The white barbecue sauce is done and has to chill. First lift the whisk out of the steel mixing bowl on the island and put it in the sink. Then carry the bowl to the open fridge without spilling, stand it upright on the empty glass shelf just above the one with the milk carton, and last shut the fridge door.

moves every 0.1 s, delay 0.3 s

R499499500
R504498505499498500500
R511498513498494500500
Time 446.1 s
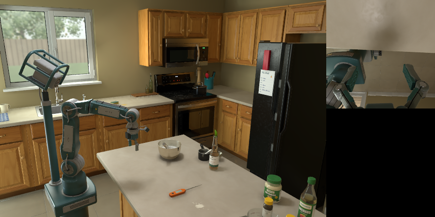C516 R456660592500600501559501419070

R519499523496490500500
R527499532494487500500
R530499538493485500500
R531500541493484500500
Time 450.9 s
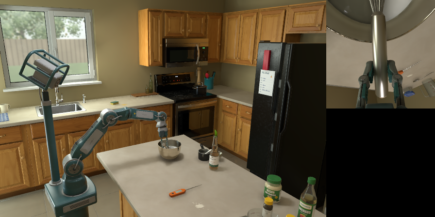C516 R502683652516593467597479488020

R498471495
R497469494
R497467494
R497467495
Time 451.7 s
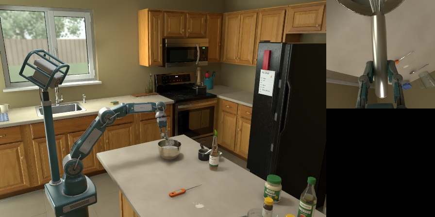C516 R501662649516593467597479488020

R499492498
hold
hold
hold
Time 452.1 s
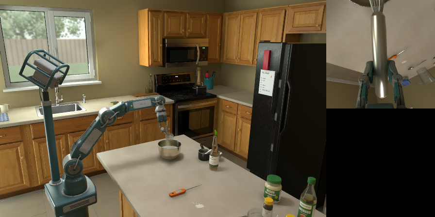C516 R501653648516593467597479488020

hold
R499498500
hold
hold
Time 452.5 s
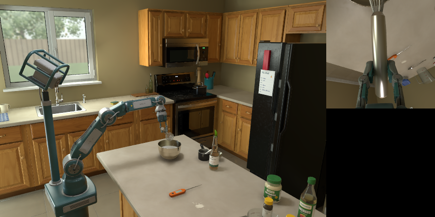C516 R501653648516593467597479488020

hold
hold
hold
hold
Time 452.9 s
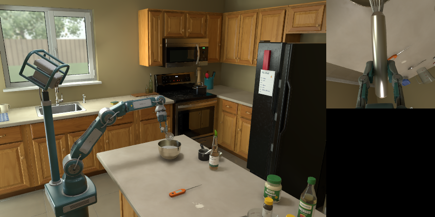C516 R501653648516593467597479488020

hold
hold
hold
hold
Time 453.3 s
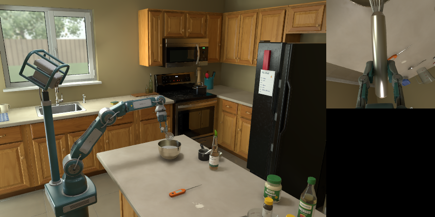C516 R501653648516593467597479488020

hold
hold
hold
hold
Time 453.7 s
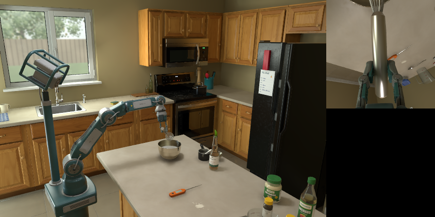C516 R501653648516593467597479488020

hold
hold
hold
hold
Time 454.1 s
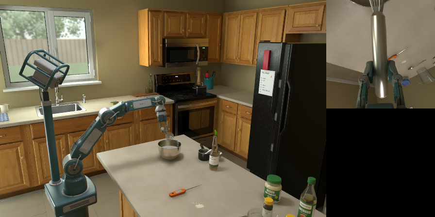C516 R501653648516593467597479488020

hold
hold
hold
hold
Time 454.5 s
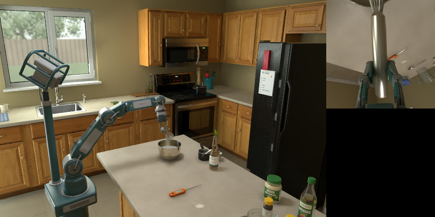C516 R501653648516593467597479488020

hold
hold
hold
hold
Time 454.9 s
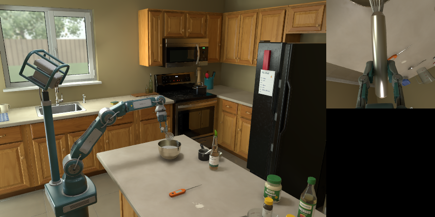C516 R501653648516593467597479488020

hold
hold
hold
hold
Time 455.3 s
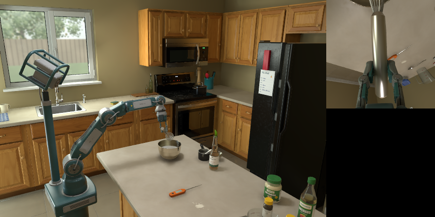C516 R501653648516593467597479488020

hold
hold
hold
hold
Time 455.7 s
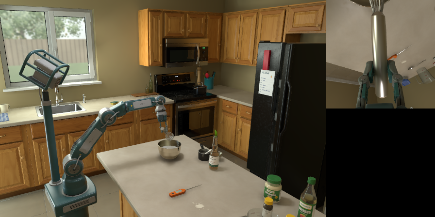C516 R501653648516593467597479488020

hold
hold
hold
hold
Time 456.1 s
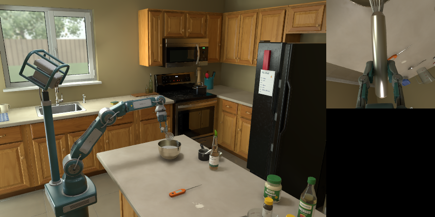C516 R501653648516593467597479488020

hold
hold
hold
hold
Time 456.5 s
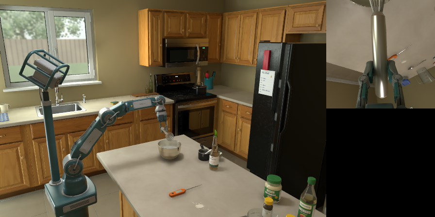C516 R501653648516593467597479488020

hold
hold
hold
hold
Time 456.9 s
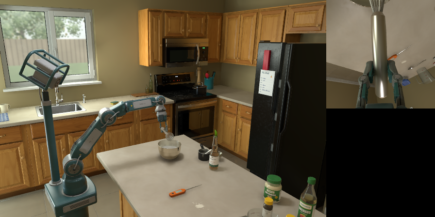C516 R501653648516593467597479488020

hold
hold
hold
hold
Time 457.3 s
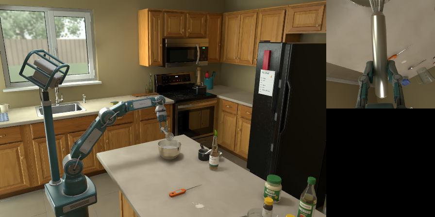C516 R501653648516593467597479488020

hold
hold
hold
hold
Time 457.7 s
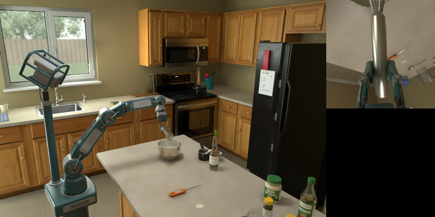C516 R501653648516593467597479488020

hold
hold
hold
hold
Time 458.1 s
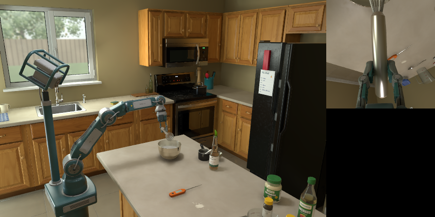C516 R501653648516593467597479488020

hold
B500504499
B501511498
B501520496
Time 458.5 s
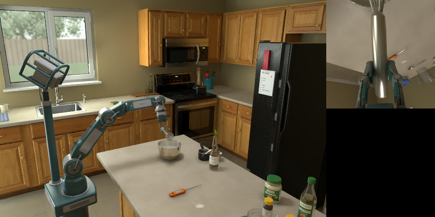C516 R501653648516593467597479488020

B501527494
B502534492
B502540491
B503546490
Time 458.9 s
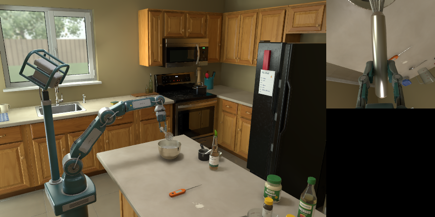C516 R499653651515593467597479487020

B503551489
B503556488
B503561487
B504565486
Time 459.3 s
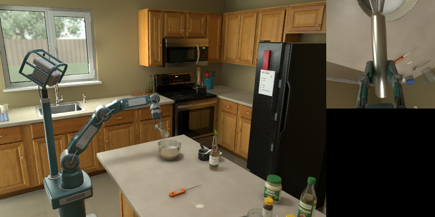C516 R490653663515593467597479485020

B504567485
B504569485
B504570485
B505571484
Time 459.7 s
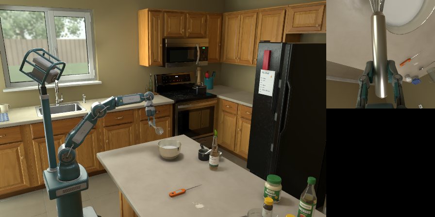C516 R476653683513593466596479480020

B505571484
B504570485
B504568485
B504565485
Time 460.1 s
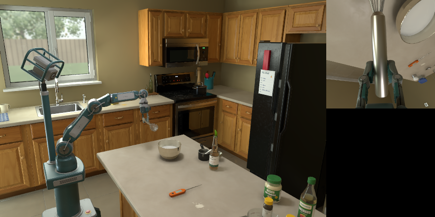C516 R464653704512593465595479476020

B504562486
B503558488
B503553489
B503548489
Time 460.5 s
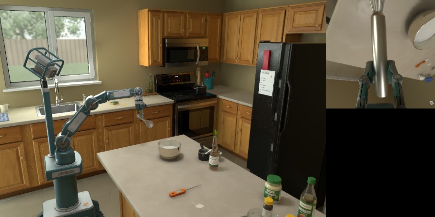C516 R453653723510593465594479471020

B502542490
B502536492
B501528494
B501521496
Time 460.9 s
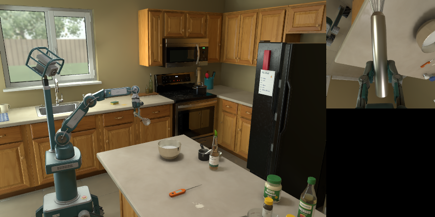C516 R445653739509593464593479468020

B501514497
B501507498
B500504500
B501509503
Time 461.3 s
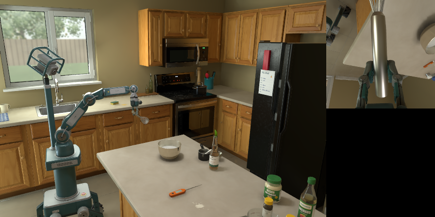C516 R442653745508593464592479467020

B503518505
B505527507
B506535509
B508542511
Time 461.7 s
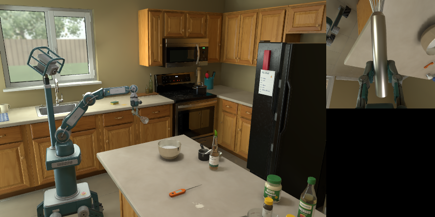C516 R442653747508593465592479467020

B509548512
B509554514
R498498500 B510558515
B511562516
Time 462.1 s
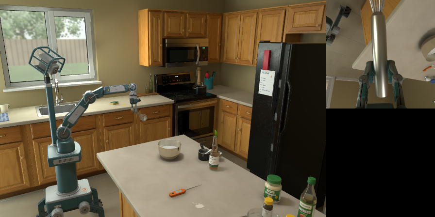C516 R436653772510593465593479471020

B511565517
B511567518
B512568519
B512569519
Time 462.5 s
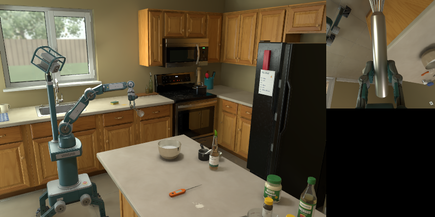C516 R429653802511593465594479475020

B511568518
B511566517
B511562516
B510557515
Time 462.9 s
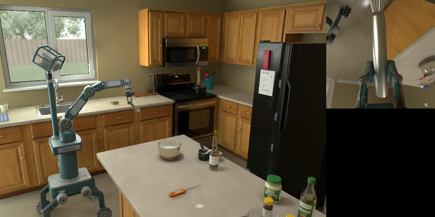C516 R416653844513593466596479481020

B509553514
B508547513
B508541511
B506534509
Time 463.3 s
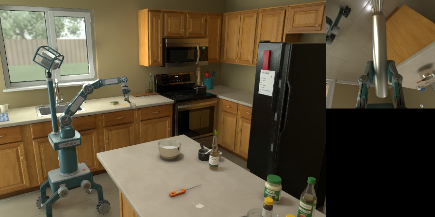C516 R405653872515593466597479485020

B505526507
B503517505
B502509503
hold
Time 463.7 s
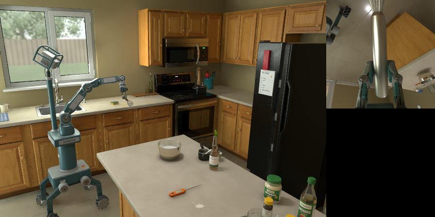C516 R396653892516593467597479488020

hold
hold
hold
hold
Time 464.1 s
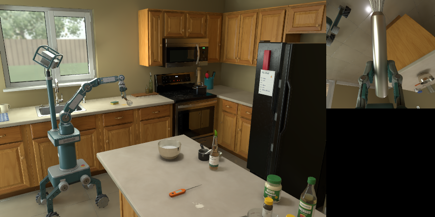C516 R395653896516593467597479488020

hold
hold
hold
R489500505500496500500
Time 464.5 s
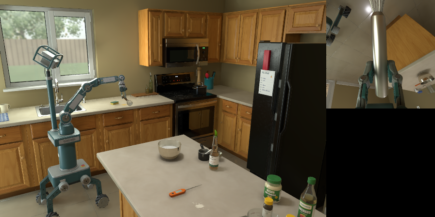C516 R395653896516593467597479488020

R476501511500492500500
R464502517500488500500
R456504521501485500500
R449504525501483500500
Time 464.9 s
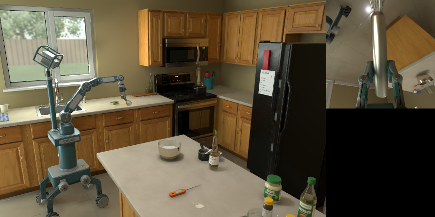C516 R392654898517593467598479493020

R446504527500482500500
R445505528500482500500
R445506528501482501500
R445505528501481501500
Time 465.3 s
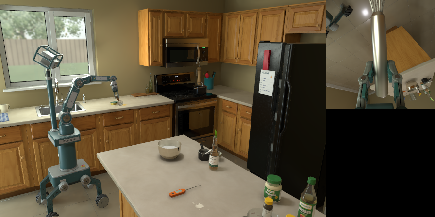C516 R369657909526593473596479519020

R446505528500481500500
R446505529500481500500
R446506530501481501500
R446505530501481501500
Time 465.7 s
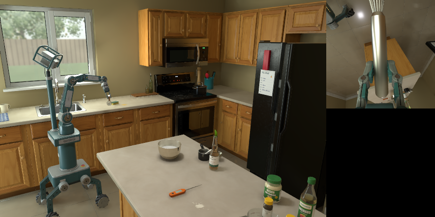C516 R345660922533593481587478545020

R447505530501482501500
R448505531501482501500
R448505531500481501500
R446505531500481501500
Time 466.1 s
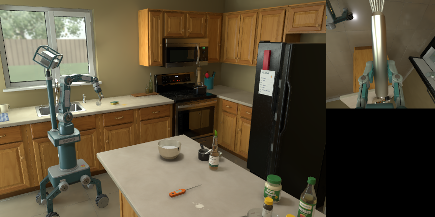C516 R321663935536593492570479568020

R446505529501481501500
R445505527501481501500
R444505526500481501500
R443506525500481500500
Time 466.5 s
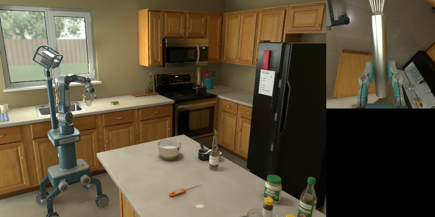C516 R300666947537593500552479583020

R443506524501481500500
R442505524501481501500
R443505525500482501500
R443505526500482501500
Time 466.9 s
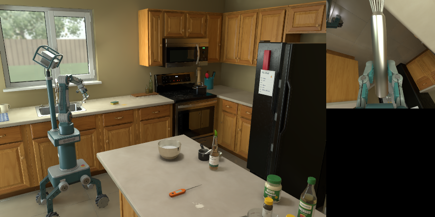C516 R275669958536593511526479594020

R443505526500481501500
R443505527501481501500
R444505527501481501500
R444506528500481501500
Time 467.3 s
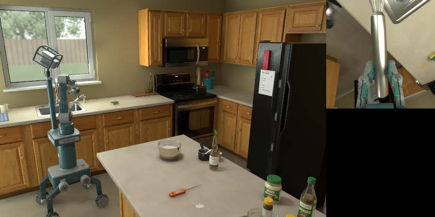C516 R250672969531593520499479598020

R444506528500481500500
R444505528501481500500
R444506528501481501500
R449511525499483502500
